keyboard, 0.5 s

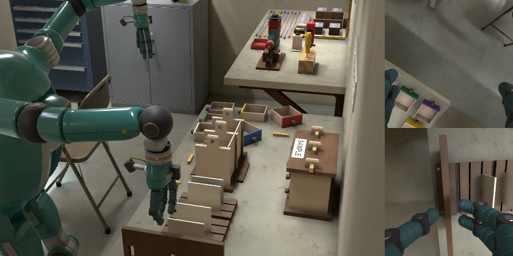R -82 689 967, 2 100 4, 28 -4 96, 24, tips 0 -21 145, 12 20 146, -12 20 146. L -207 601 1940, 0 100 0, -31 0 95, 126, tips 0 75 145, 12 -74 147, -12 -74 147. Base. Camera 885, -1 44 90, 100 2 0

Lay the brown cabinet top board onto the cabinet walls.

R> a3 f66 s1
